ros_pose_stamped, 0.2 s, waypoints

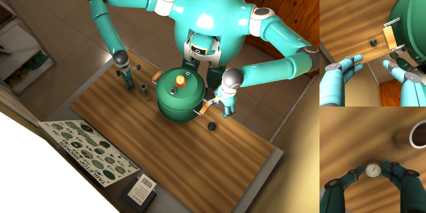R 372 -340 898, 0 0 -100, 76 65 0, 43, tips 0 -31 145, 12 29 146, -12 29 146. L 463 172 1101, 0 1 -100, -72 -70 0, 45, tips 0 32 146, 12 -30 147, -12 -30 146. Base. Camera 959 131 2087, -38 -20 -90, -34 94 -6
right_pose: {position: {x: 0.3724, y: -0.3401, z: 0.8976}, orientation: {x: 0.420, y: 0.908, z: 0.000, w: 0.002}}
right_gripper: {position: 0.0426}
right_thumb: {thumb_x: 0.0000, thumb_y: -0.0307, thumb_z: 0.1451}
right_index: {index_x: 0.0115, index_y: 0.0288, index_z: 0.1464}
right_middle: {middle_x: -0.0115, middle_y: 0.0292, middle_z: 0.1463}
left_pose: {position: {x: 0.4628, y: 0.1724, z: 1.1015}, orientation: {x: -0.921, y: 0.389, z: 0.002, w: 0.003}}
left_gripper: {position: 0.0450}
left_thumb: {thumb_x: 0.0000, thumb_y: 0.0319, thumb_z: 0.1455}
left_index: {index_x: 0.0115, index_y: -0.0300, index_z: 0.1465}
left_middle: {middle_x: -0.0115, middle_y: -0.0304, middle_z: 0.1465}
base: {forward: 0.0000, left: 0.0000, turn_left: 0.000}

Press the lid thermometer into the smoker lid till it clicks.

right_pose: {position: {x: 0.3723, y: -0.3397, z: 0.8974}, orientation: {x: 0.420, y: 0.907, z: 0.000, w: 0.003}}
right_gripper: {position: 0.0360}
right_thumb: {thumb_x: 0.0000, thumb_y: -0.0267, thumb_z: 0.1451}
right_index: {index_x: 0.0115, index_y: 0.0238, index_z: 0.1464}
right_middle: {middle_x: -0.0115, middle_y: 0.0252, middle_z: 0.1463}
left_pose: {position: {x: 0.4633, y: 0.1721, z: 1.1019}, orientation: {x: -0.921, y: 0.389, z: -0.001, w: 0.002}}
left_gripper: {position: 0.0454}
left_thumb: {thumb_x: 0.0000, thumb_y: 0.0327, thumb_z: 0.1450}
left_index: {index_x: 0.0115, index_y: -0.0301, index_z: 0.1464}
left_middle: {middle_x: -0.0115, middle_y: -0.0300, middle_z: 0.1464}
base: {forward: 0.0001, left: 0.0001, turn_left: 0.000}
